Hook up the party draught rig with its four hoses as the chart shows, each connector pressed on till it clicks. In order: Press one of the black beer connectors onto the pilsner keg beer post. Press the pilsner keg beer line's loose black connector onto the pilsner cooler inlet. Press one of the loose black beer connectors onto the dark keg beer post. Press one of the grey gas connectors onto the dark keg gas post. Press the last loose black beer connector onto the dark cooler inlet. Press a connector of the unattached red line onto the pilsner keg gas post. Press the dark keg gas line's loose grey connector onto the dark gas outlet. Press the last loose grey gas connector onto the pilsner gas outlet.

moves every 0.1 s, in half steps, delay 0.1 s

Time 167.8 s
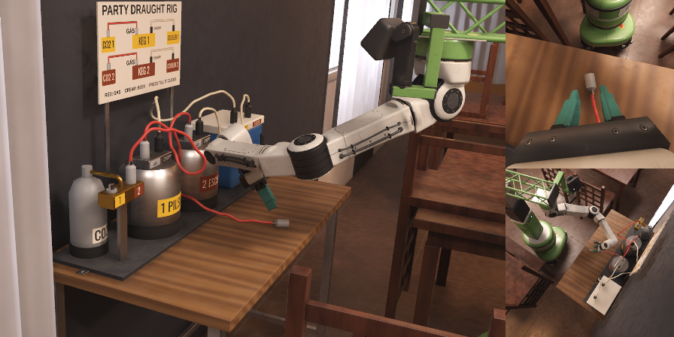C517 R524656672553585502504500400037e542598604

hold
hold
R515524500
R531548500
R539560502
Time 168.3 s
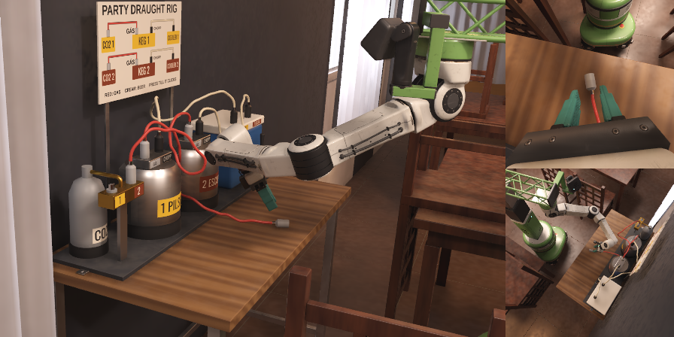C517 R526660671553585502504500400037e544601603

R535556501500502500500e516526496
R527544501
R516526500
R508512500
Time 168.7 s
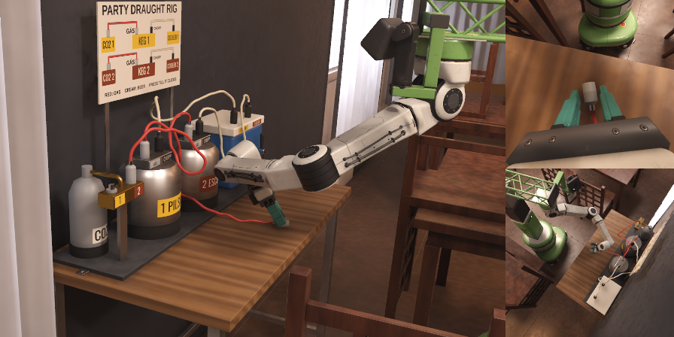C517 R532669672553585502503500400037e546605603

hold
hold
R500498500500500500462
hold
hold
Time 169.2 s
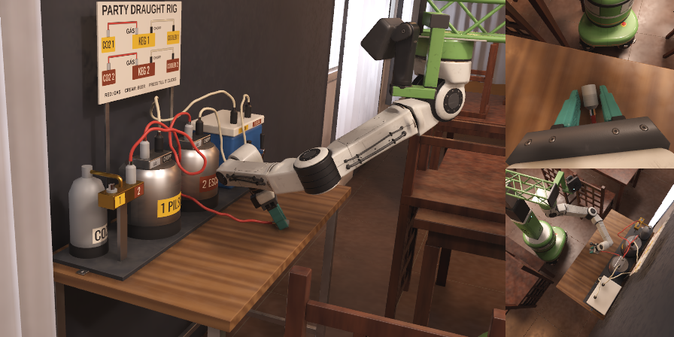C517 R533671672553585502503500400037e546606603

hold
hold
hold
hold
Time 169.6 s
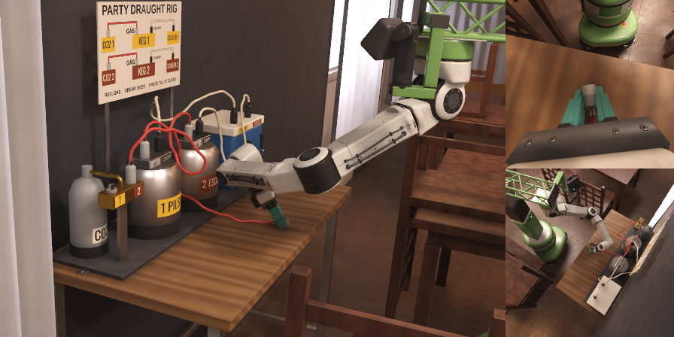C517 R533671672553585502503500400024e546606603

hold
R500482500501500502500
R499464498501500504500
R492446485499500510500
R486436467500500516500
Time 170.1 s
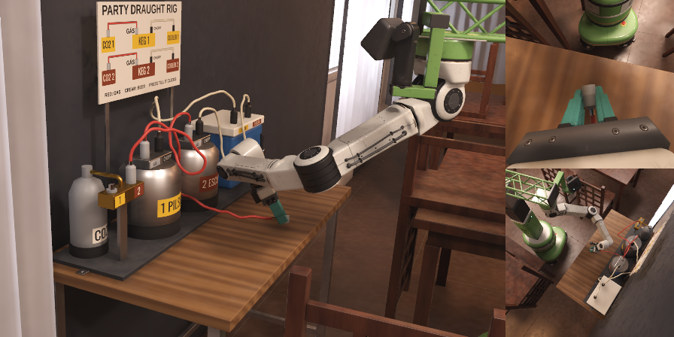C517 R533664670550587502503500400024e546603599

R474436437500502523500e513452431
R464444411500502529500e526448414
R456450395501502534500e538446405
R456450388501502535500e551450404
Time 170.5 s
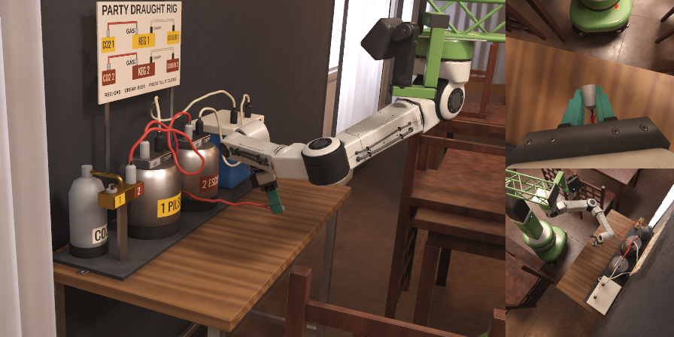C517 R527654657534594502502502400024e549595588

R454450386501502535500e558452410
R454450386501502535500e567456414
R454452388499504535500e568460425
R453450390499504535500e572464433
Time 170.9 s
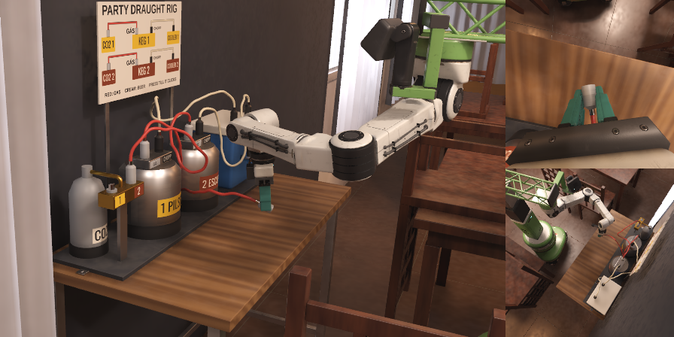C517 R515642630505600503499503400024e565583564

R451452391501502535500e574470439
R446448394501502535500e572478449
R431450404501502535500e555484465
R414450419501502535500e535486478
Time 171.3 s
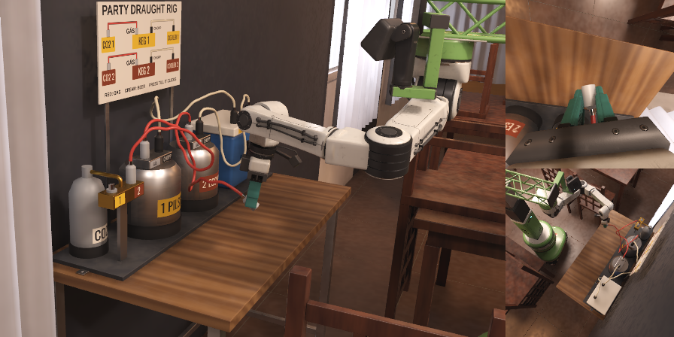C517 R505633610483598503497503400024e576579555

R399450429500502537500e515494492
R391450437500502537500e502500499
R387452442500502537500e493502504
R389452445501502535500e485504508
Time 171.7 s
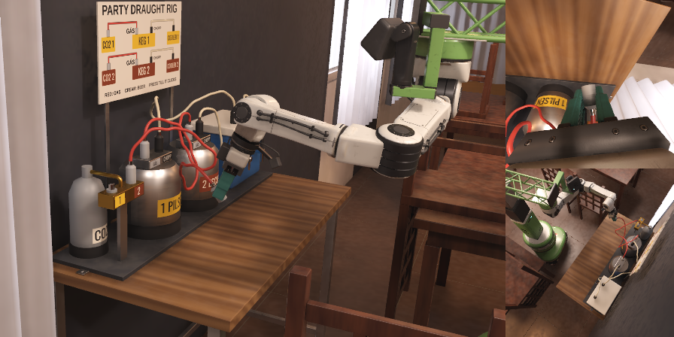C517 R481621594456590505494502400024e580577553

R386450448500502537500e478506513
R384454454500502537500e472510517
R377460473502502538500e457512528
R374468493502502538500
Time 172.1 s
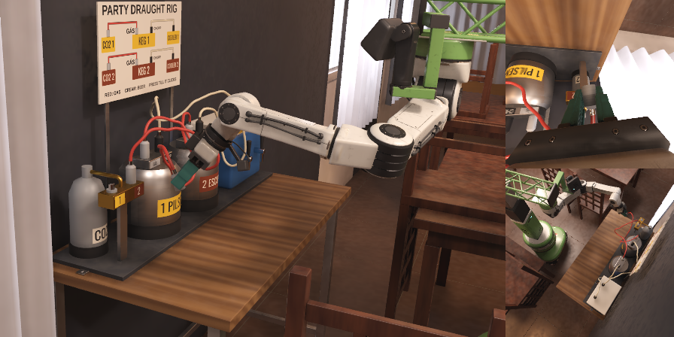C517 R457612585435575507492502400024e573579557

R373478509501502535500
R379486517501500534500
R395498519501500527500e442516555
R419510515501500521500
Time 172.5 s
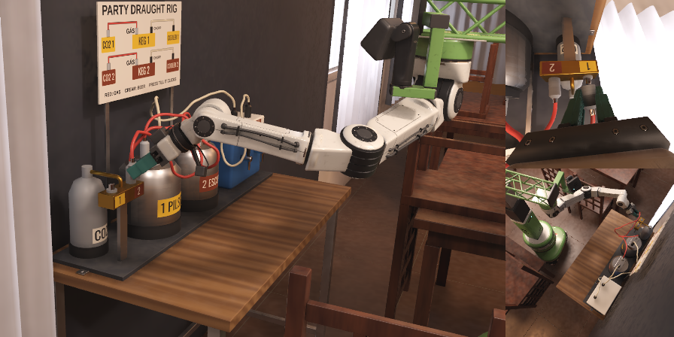C517 R432609587420559508490500400024e560583568

R444512510501500513500
R464512509500500506500
R483508508
R495504505
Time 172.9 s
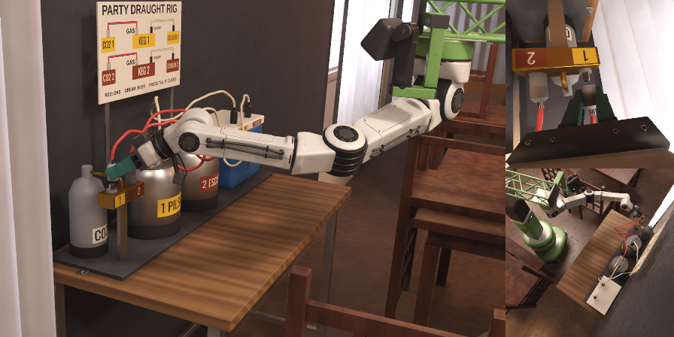C517 R424611588416554508490499400024e555584573

hold
R499500502502500501500
hold
hold
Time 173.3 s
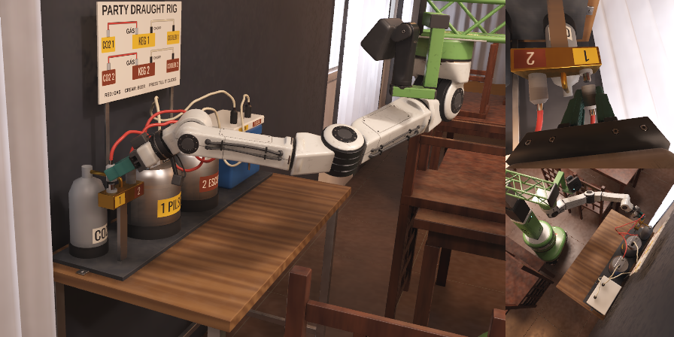C517 R423611588416554508490500400024e555585574

hold
hold
R501504502
R503508503
